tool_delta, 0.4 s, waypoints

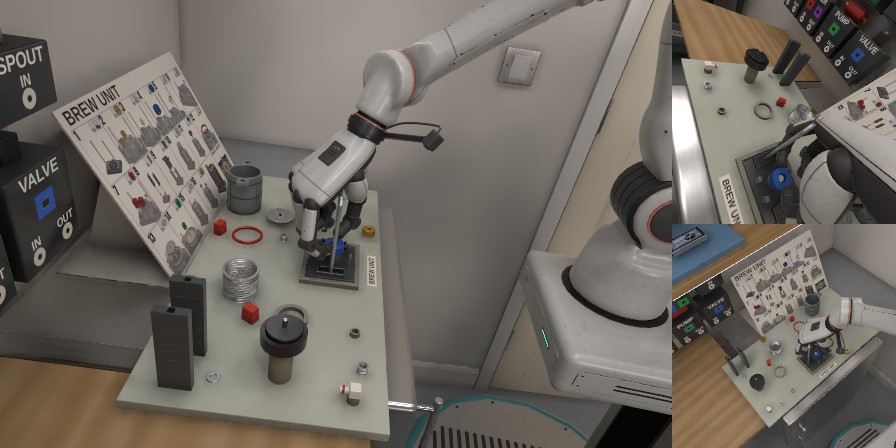R 47 439 669, 13 99 9, -84 16 -52, 8, tips 10 45 156, 38 84 157, 9 63 98, -14 58 88, -30 58 79. Base. Camera 1342, 6 51 86, 99 -12 0

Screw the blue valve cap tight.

R500500501499501500492t514503497i489498497m500500501r500500500l500500501 B500500500
